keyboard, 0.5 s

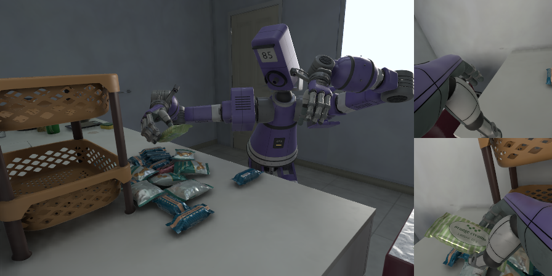R -136 193 755, 51 61 -61, -65 -20 -74, 50, tips 16 12 124, 21 77 125, 4 76 125, -13 76 122. L 282 162 731, -36 90 -24, 9 30 95, 90, tips 15 6 124, 21 -99 125, 4 -100 125, -13 -100 122. Camera 1297, -1 27 96, 100 5 0

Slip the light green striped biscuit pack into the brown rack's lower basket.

R> a38 r4 w1 k1 e5 l4 x15 L> x1
